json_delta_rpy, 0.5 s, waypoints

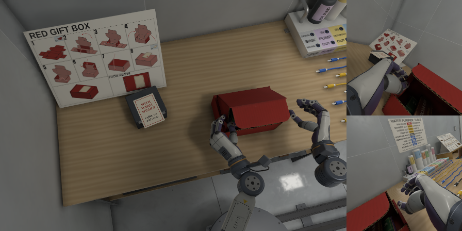R 484 -130 151, 83 36 -43, 51 -80 31, 26, tips 15 26 124, 21 67 126, 4 67 125, -12 68 121, -27 70 110. L 508 95 115, 86 -41 -31, -49 -83 -26, 0, tips 16 -39 124, 21 -56 126, 4 -52 124, -12 -48 121, -27 -51 110. Base. Camera 251 338 921, 36 -9 -93, -23 -97 0

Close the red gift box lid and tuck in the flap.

{"right": {"position": {"x": 68.9, "y": -2.0, "z": 48.9}, "rotation": {"roll": -14.6, "pitch": 14.7, "yaw": 9.9}, "grip": 0.53, "thumb": {"thumb_x": 0.0, "thumb_y": -12.0, "thumb_z": 0.0}, "index": {"index_x": 0.0, "index_y": 13.0, "index_z": 0.0}, "middle": {"middle_x": 0.0, "middle_y": 13.0, "middle_z": 0.0}, "ring": {"ring_x": 0.0, "ring_y": 13.0, "ring_z": 0.1}, "little": {"little_x": 0.0, "little_y": 12.0, "little_z": 0.0}}, "left": {"position": {"x": 0.4, "y": -0.7, "z": -2.0}, "rotation": {"roll": 0.2, "pitch": 0.3, "yaw": -0.4}, "thumb": {"thumb_x": -4.9, "thumb_y": -8.5, "thumb_z": -3.1}, "index": {"index_x": -0.3, "index_y": 8.9, "index_z": -2.9}, "middle": {"middle_x": 0.1, "middle_y": 1.1, "middle_z": -0.5}, "ring": {"ring_x": 0.0, "ring_y": 0.1, "ring_z": 0.0}, "little": {"little_x": -0.1, "little_y": -0.8, "little_z": 0.0}}, "base": {"forward": -0.1, "left": 0.0, "turn_left": 0.0}}
